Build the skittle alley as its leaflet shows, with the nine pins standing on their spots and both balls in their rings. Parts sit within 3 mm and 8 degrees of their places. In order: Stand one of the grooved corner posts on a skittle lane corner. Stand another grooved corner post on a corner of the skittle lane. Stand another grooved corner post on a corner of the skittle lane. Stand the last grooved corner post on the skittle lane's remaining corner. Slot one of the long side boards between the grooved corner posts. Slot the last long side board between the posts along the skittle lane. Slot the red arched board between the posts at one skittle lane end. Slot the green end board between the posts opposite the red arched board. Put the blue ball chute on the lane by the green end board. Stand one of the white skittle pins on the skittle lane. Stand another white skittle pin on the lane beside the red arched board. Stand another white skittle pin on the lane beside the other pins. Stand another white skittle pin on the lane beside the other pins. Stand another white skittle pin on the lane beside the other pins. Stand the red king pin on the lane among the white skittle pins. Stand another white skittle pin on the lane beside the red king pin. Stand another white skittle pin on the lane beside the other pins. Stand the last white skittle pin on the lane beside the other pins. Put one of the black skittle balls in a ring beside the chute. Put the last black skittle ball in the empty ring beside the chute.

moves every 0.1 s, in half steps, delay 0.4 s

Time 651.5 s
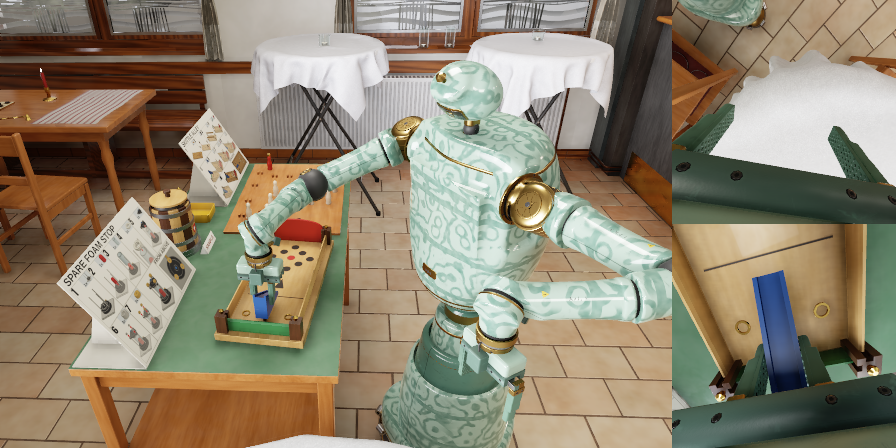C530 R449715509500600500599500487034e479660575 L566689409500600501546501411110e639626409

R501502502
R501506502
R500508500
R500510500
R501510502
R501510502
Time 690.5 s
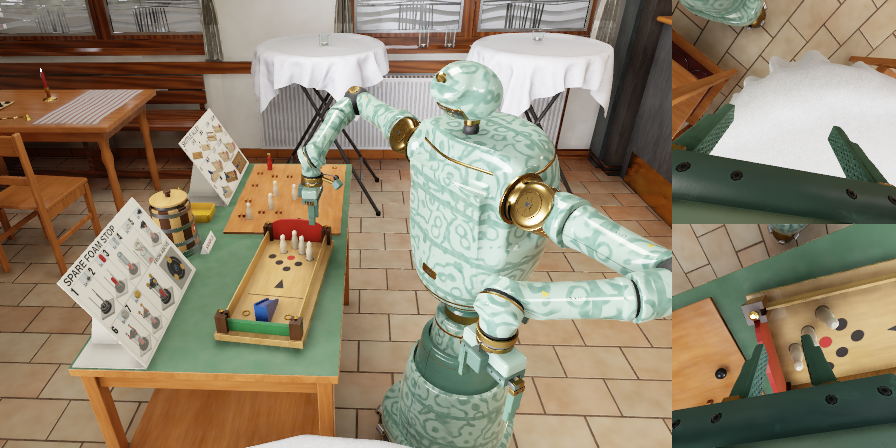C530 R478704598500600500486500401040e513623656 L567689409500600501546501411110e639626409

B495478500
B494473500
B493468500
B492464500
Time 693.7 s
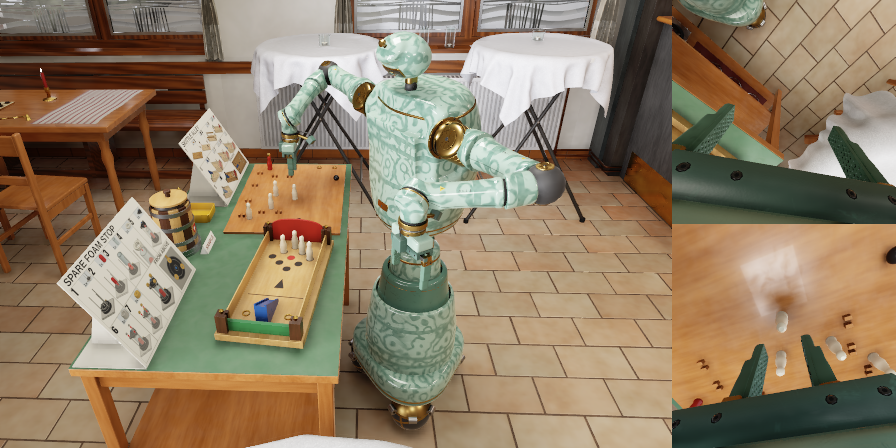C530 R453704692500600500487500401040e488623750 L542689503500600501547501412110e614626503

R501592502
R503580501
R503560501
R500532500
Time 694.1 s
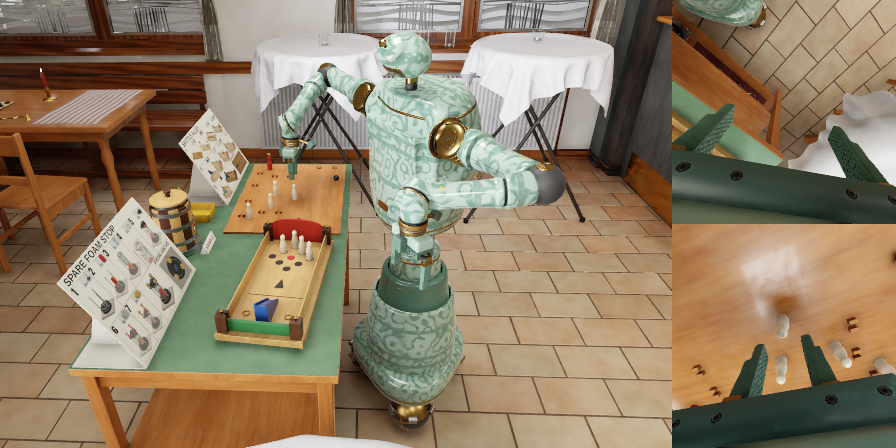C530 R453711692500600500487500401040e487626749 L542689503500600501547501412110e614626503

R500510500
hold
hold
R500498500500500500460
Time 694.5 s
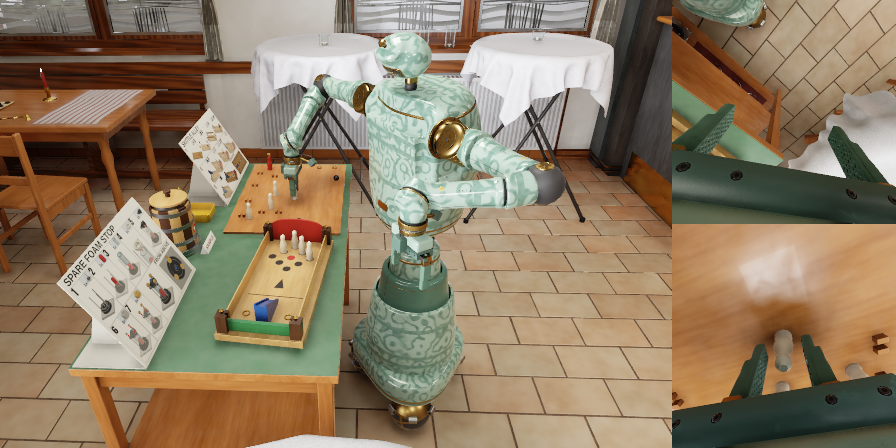C530 R454728692500600500487500401040e484636747 L542689503500600501547501412110e614626503

hold
hold
hold
R500496500
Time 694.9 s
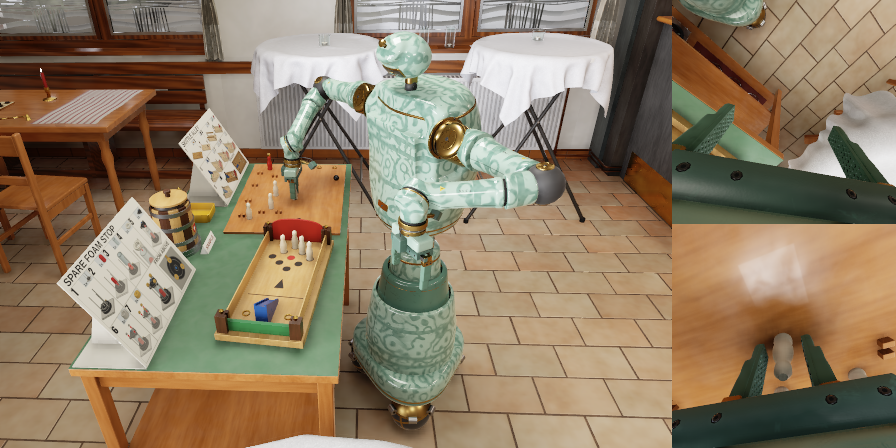C530 R454730692500600500487500401040e483637747 L542689503500600501547501412110e614626503

R500476500
R501454497
R500436478
R498430454
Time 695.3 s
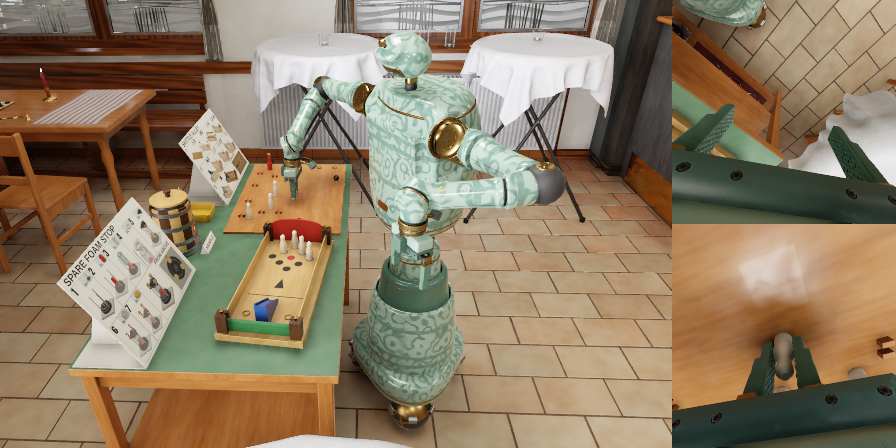C530 R454729692500600500487500401021e483637747 L542689503500600501547501412110e614626503

R494446429
R492466407
R489476397
R489480397
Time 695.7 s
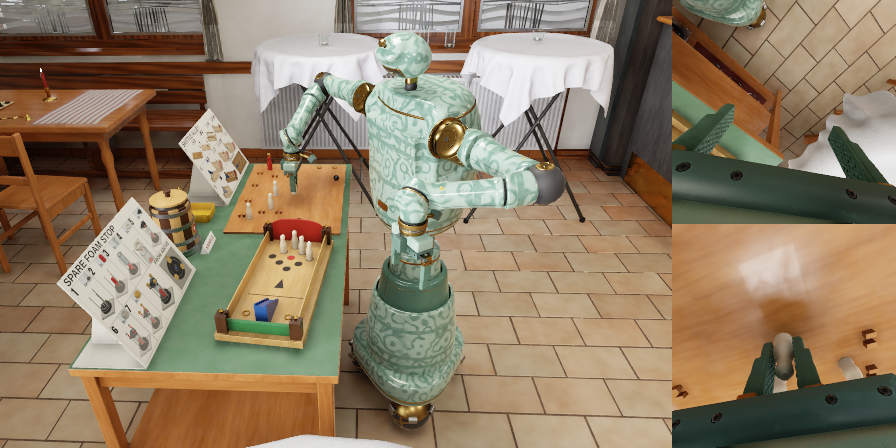C530 R453720690500600500487500401021e484633748 L542689503500600501547501412110e614626503

R492480398
R492478395
R492478398
R492478398
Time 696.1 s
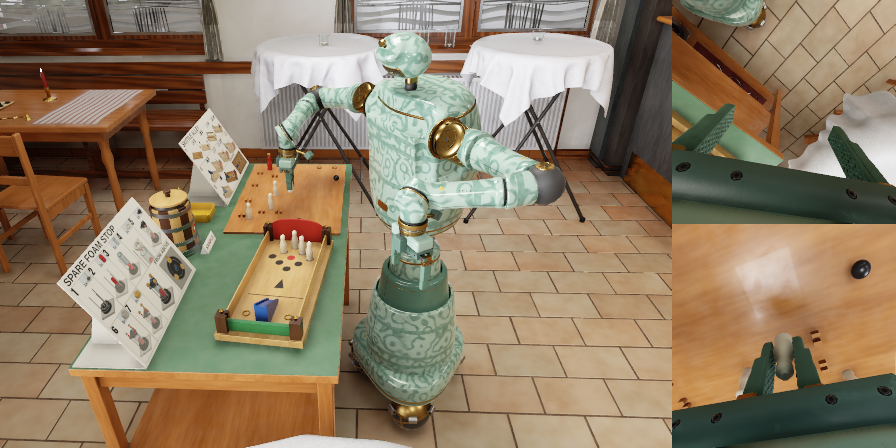C530 R452711672500600500487500401021e476647739 L542689503500600501547501412110e614626503

R492478398
R492478398
R492478400
R492478398
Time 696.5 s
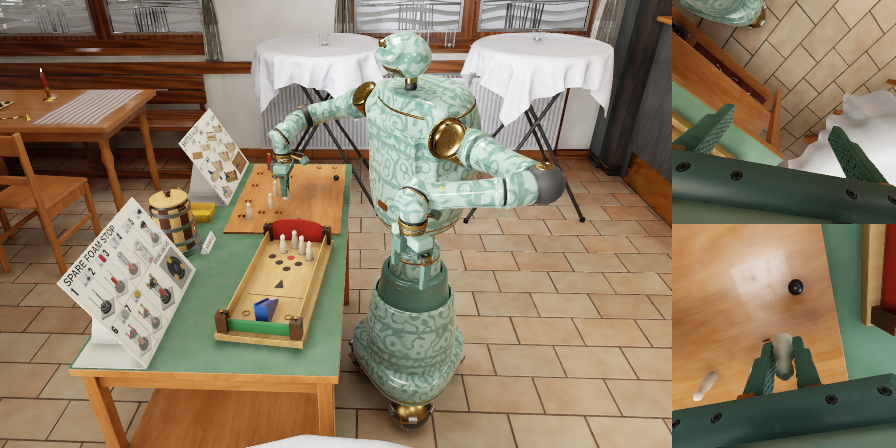C530 R450707649500600501487501401021e464659720 L542689503500600501547501412110e614626503

R492486398
R492496398e496504398
R492508398e508512399
R491520401e517516403
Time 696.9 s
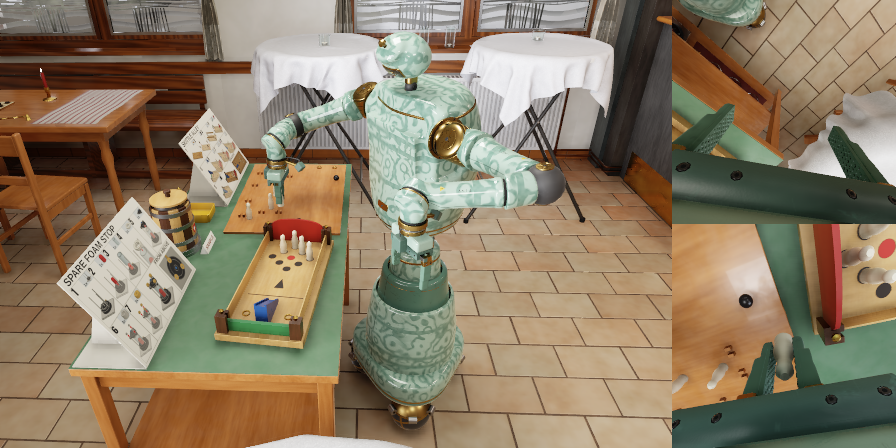C530 R448702627500600501487501401021e455659697 L542689503500600501547501412110e614626503

R492536407e526524407
R492552416
R493566445
R498574474
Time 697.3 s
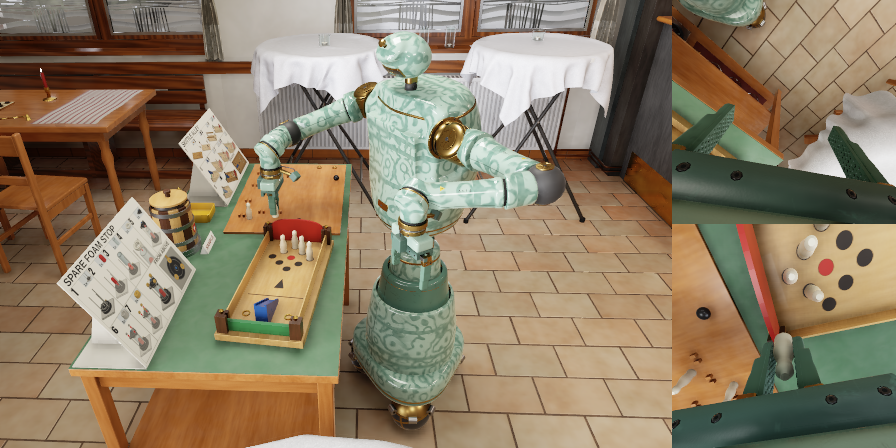C530 R446701604500600501487501401021e453659675 L542689503500600501547501412110e614626503

R498564492
R500546500
R499526503
hold
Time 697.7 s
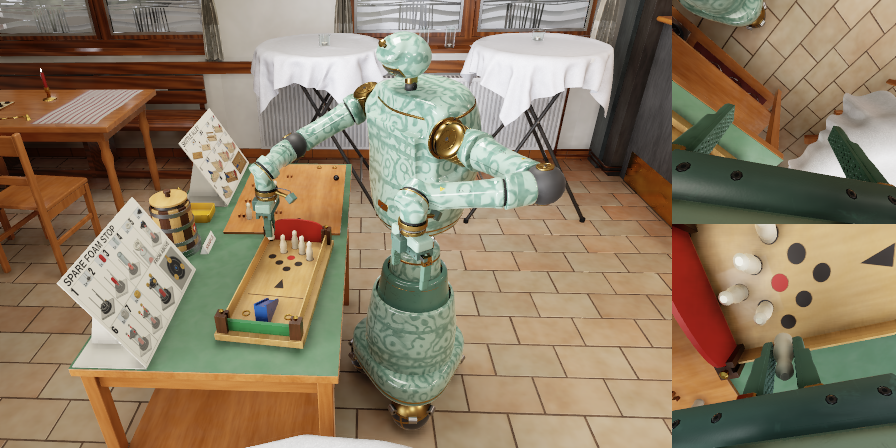C530 R444712586500600501487501401021e459664656 L542689503500600501547501411110e614626503

R499502503500502500500
hold
R501500502
hold
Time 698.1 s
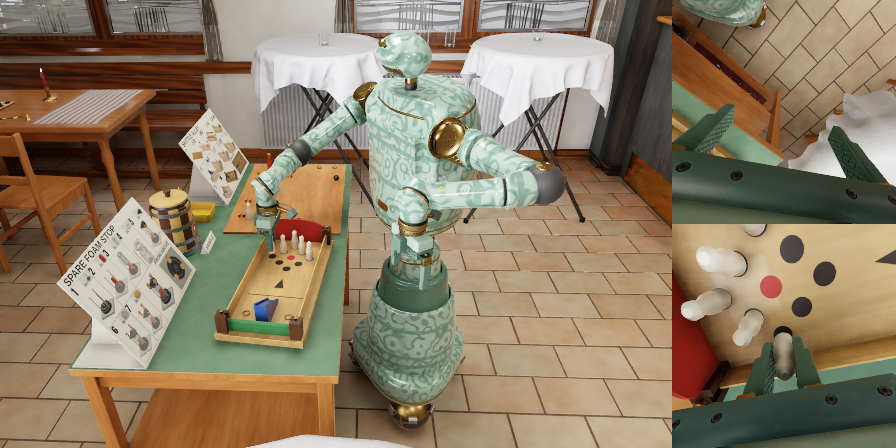C530 R444722585500600500487500401021e463669655 L542689503500600501547501411110e614626503

R501508502
R503516501
R503518501
R500514500
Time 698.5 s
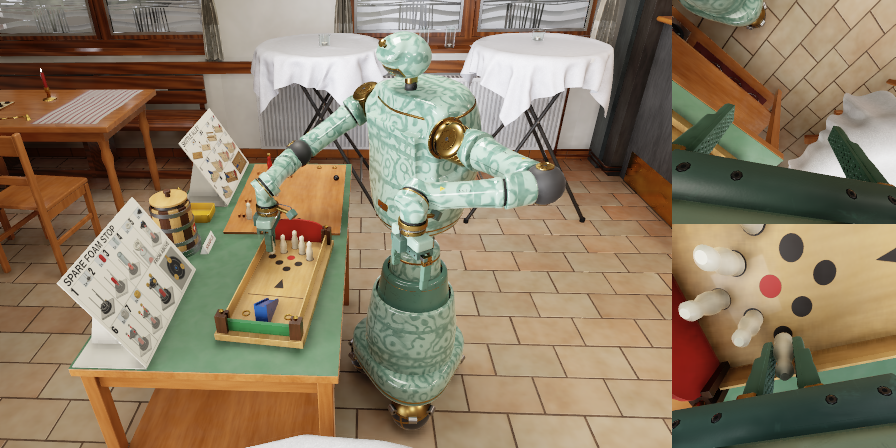C530 R444722585500600500486500401021e463669655 L542689503500600501547501412110e614626503

R500508500
hold
hold
R501502502500500500519
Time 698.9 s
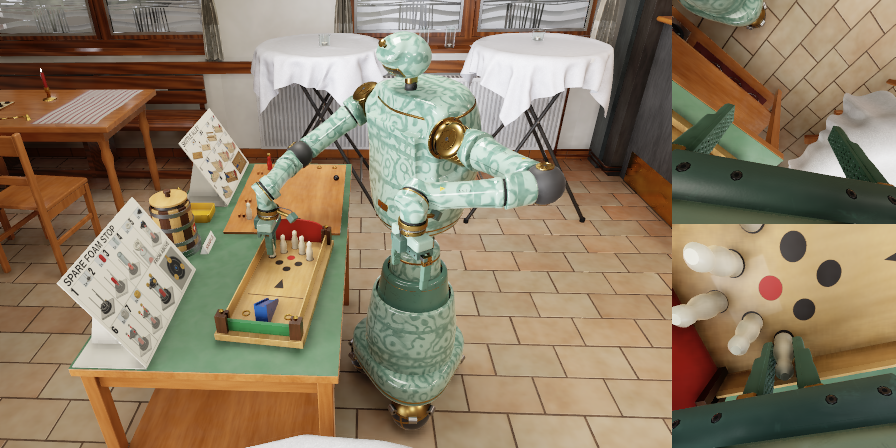C530 R444726585500600500486500401021e463670655 L542689503500600501547501412110e614626503

hold
hold
hold
R502486499
R502464499
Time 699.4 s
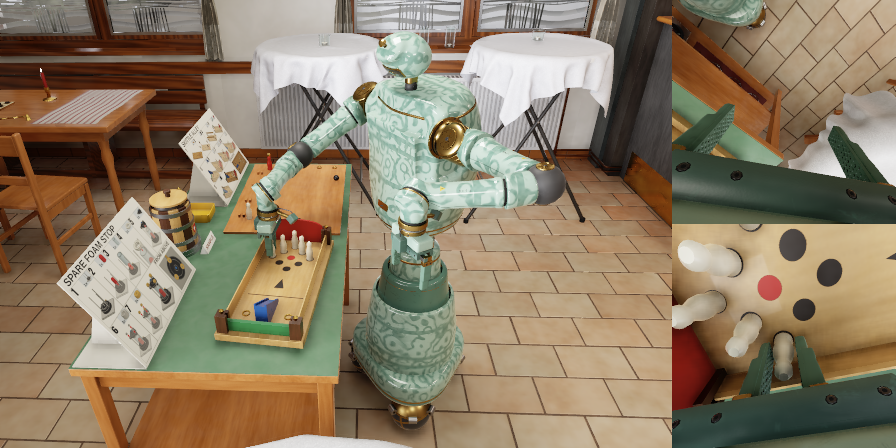C530 R444726586500600500486500401040e464670655 L542689503500600501547501412110e614626503

R501438502
R500414504
R498410522
R494422548
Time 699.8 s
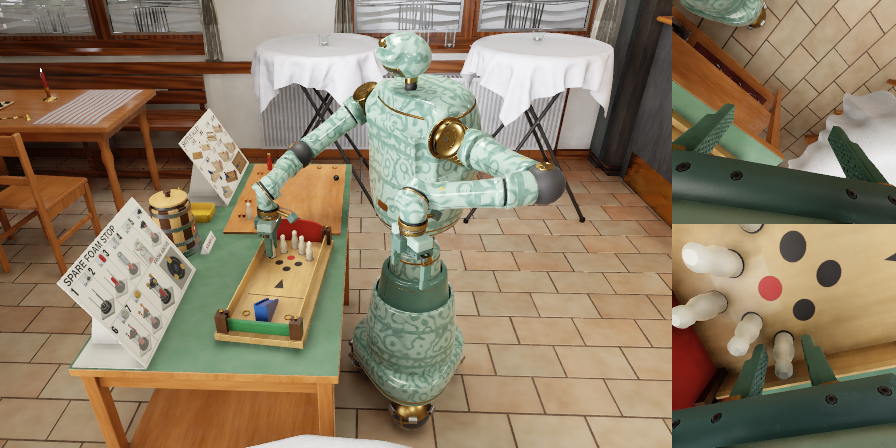C530 R444724585500600500486500401040e463670655 L542689503500600501547501412110e614626503

R489448578
R486476598
R485494605501500497500e489504599
R488500606e498508598
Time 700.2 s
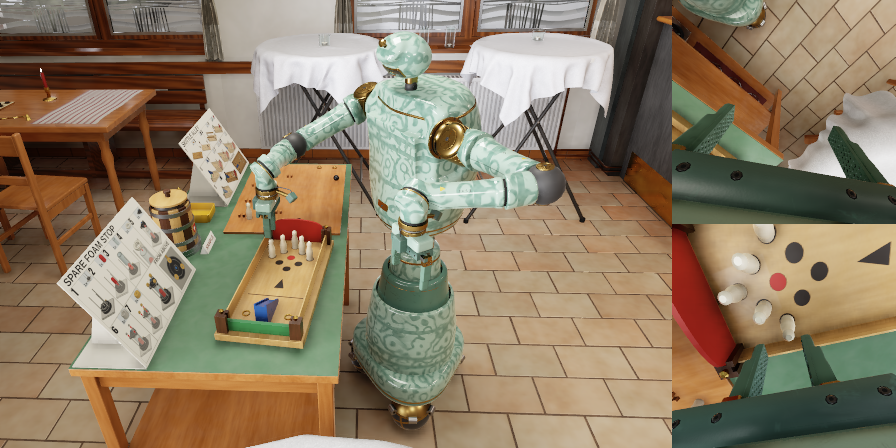C530 R444707589499600500486500401040e458663658 L542689503500600501547501412110e614626503

R489502608e503502600
R486502607e509496599
R486502607e516494598
R486502607e522492597
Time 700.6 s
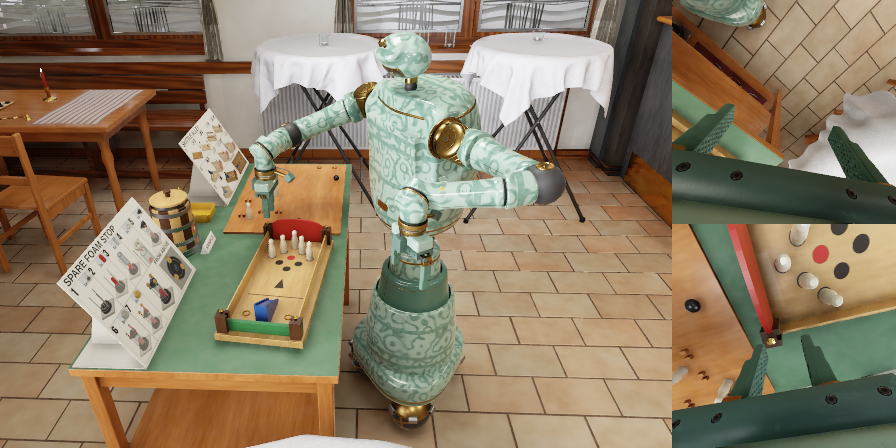C530 R441702609500600499486499401040e453660677 L542689503500600501547501412110e614626503

R487502609e527488594
R485502609e532484591
R486502607e537480587
R486500607e540474585
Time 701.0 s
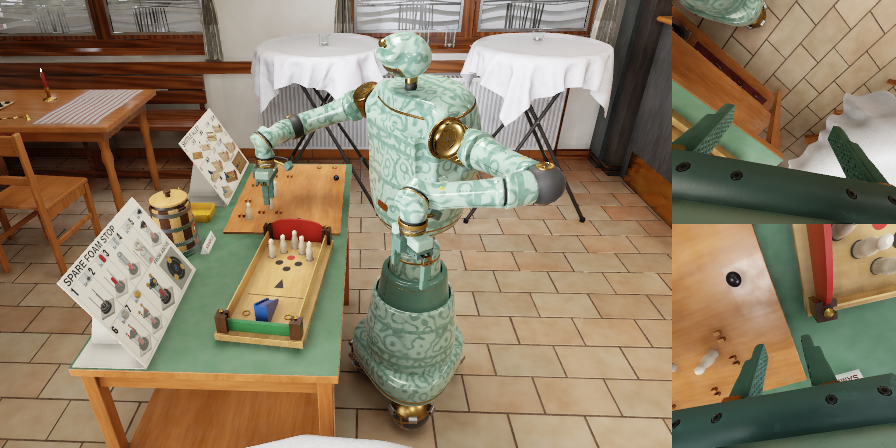C530 R438703632500600499486499401040e455660699 L542689503500600501547501412110e614626503

R486500607e544468579
R486500607e545462573
R487500604
R487500604
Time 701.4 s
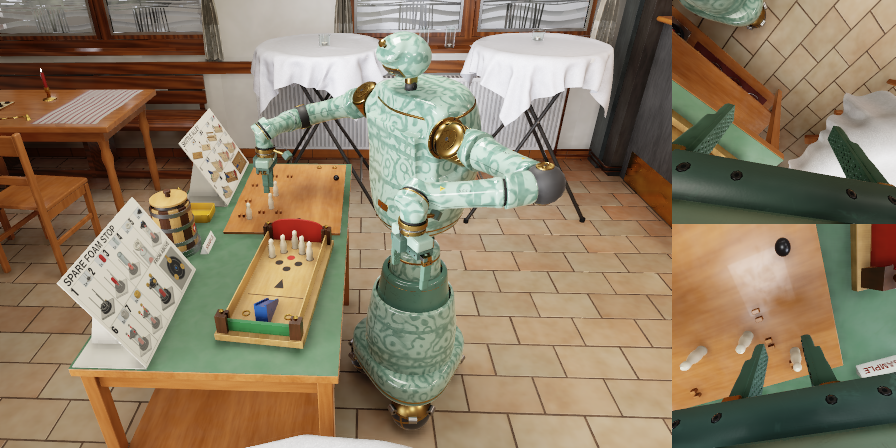C530 R435703655500600499486499401040e462657719 L542689503500600501547501412110e614626503

R487500604
R487500604
R485500605
R485500605
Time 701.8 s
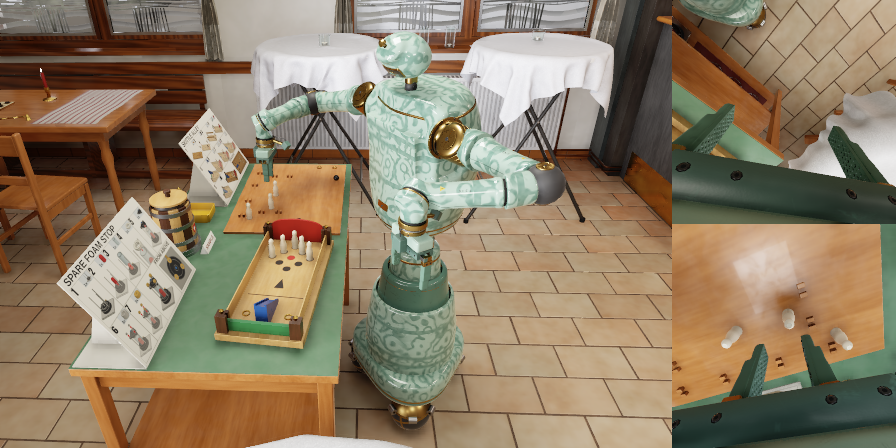C530 R432703678500600500486500401040e473648736 L542689503500600501547501412110e614626503

R487500604
R487500604501498502500
R486498607
R488498606
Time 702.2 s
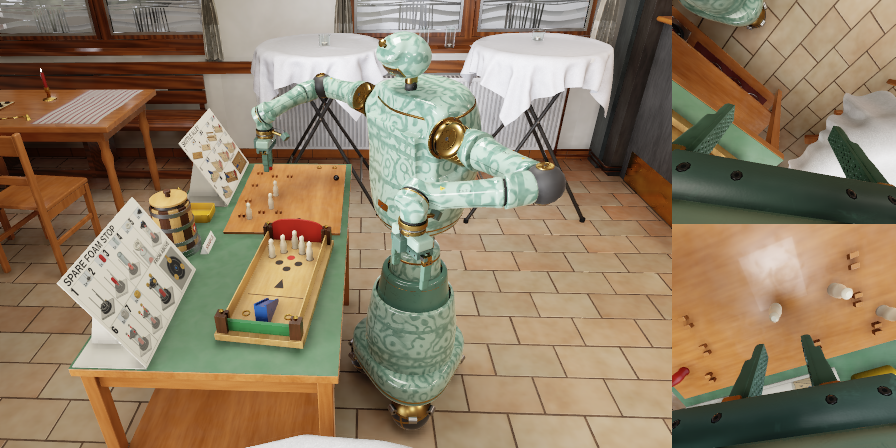C530 R428703702500600500486500401040e482634746 L542689503500600501547501412110e614626503

R487500604
R487502604
R487500604
R487500604
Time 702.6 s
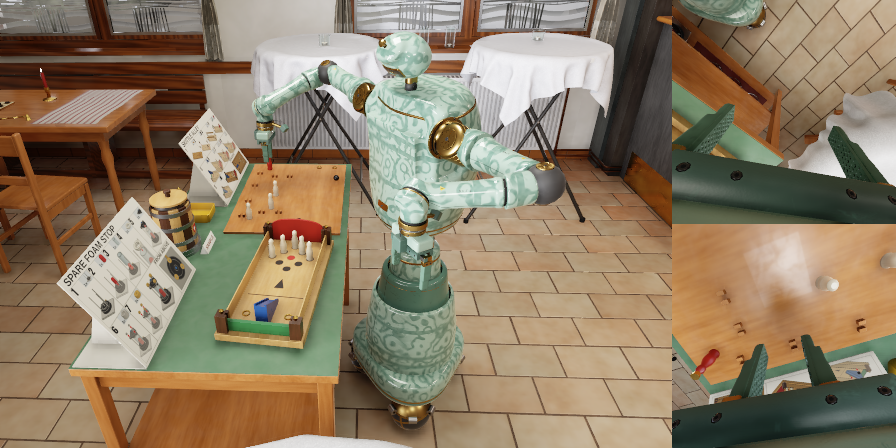C530 R425703725500600500487500401040e488623749 L542689503500600501547501412110e614626503

R488508597
R490520584
R493530560
R496536531
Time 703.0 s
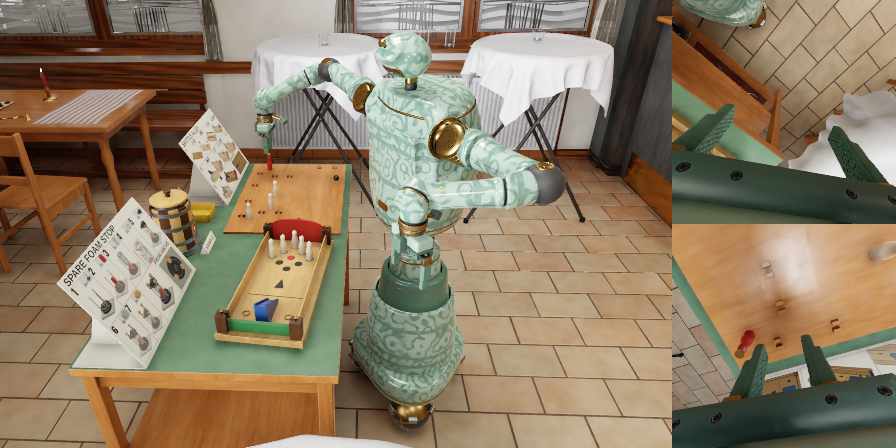C530 R422704748500600499487499401040e489620750 L542689503500600501547501412110e614626503

R498530513
R499514503
hold
hold
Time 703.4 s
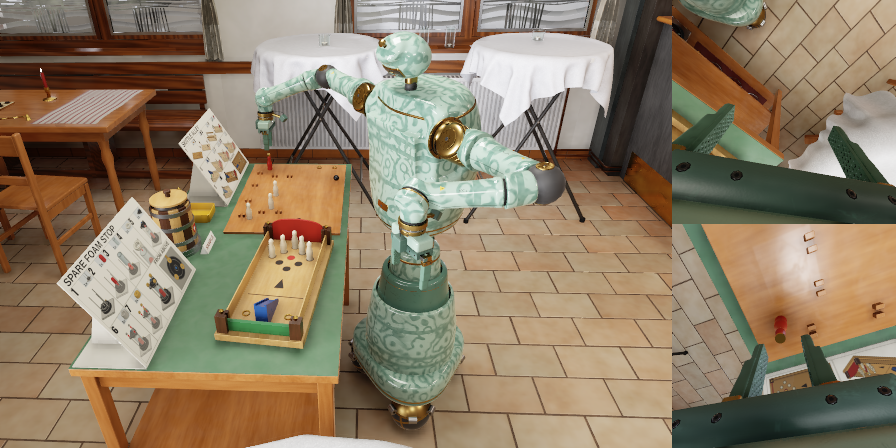C530 R420708764500600499487499401040e487627749 L542689503500600501547501412110e614626503

hold
hold
R500514500
R499532498
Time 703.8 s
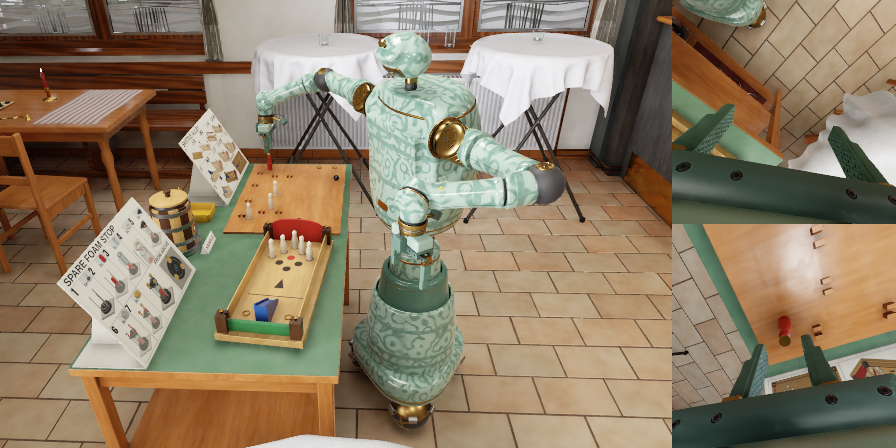C530 R420711765500600500487500401040e485629749 L542689503500600501547501412110e614626503

R497558499
R498576501
R500570500
R500548500
R500522500
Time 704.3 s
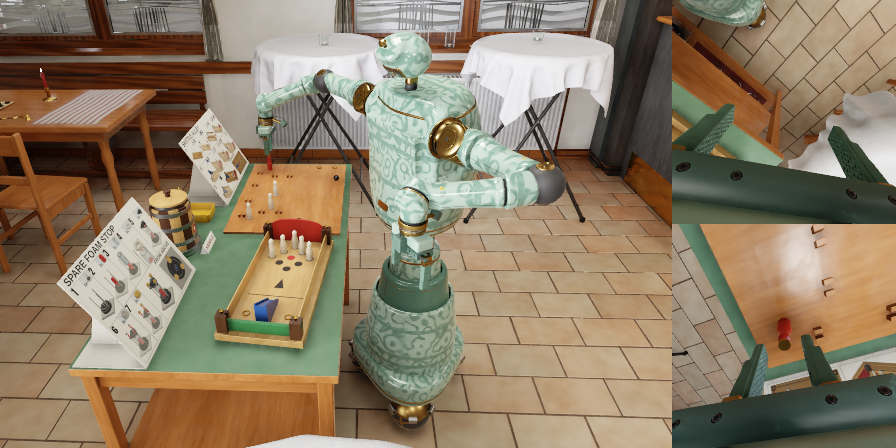C530 R420715764500600500487500401040e485632748 L542689503500600501547501412110e614626503

R500506500
hold
hold
R500498500500500500460
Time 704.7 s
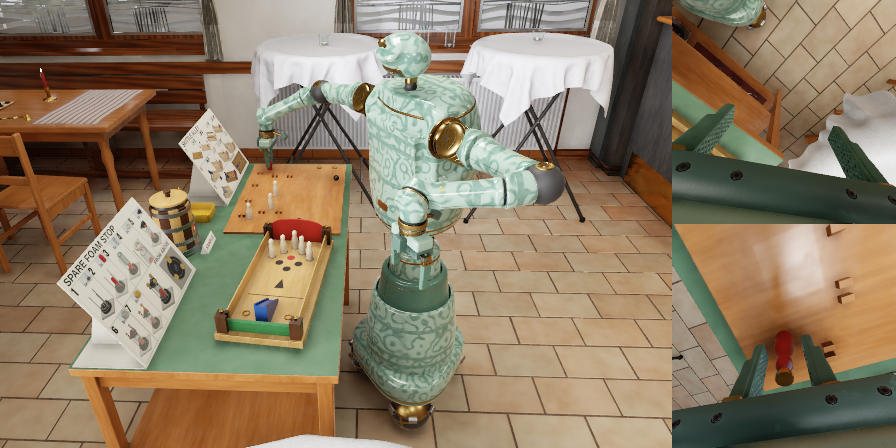C530 R420729765500600500487500401040e482641745 L542689503500600501547501412110e614626503

hold
hold
hold
R502486499
R502464499
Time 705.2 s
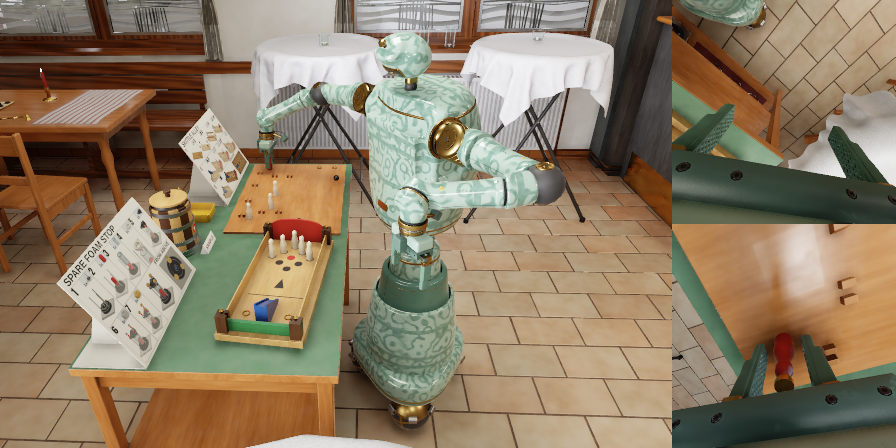C530 R420730765500600500487500401028e481642745 L542689503500600501547501412110e614626503

R504442486
R509428461
R516436435
R521460412
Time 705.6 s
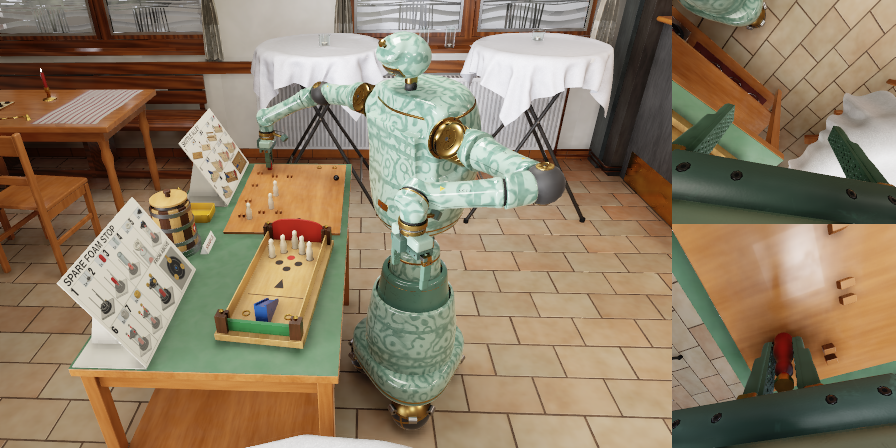C530 R420729764500600500487500401020e482641745 L542689503500600501547501412110e614626503

R523480398
R523486393
R523486393e506496503
R525488392e504504503
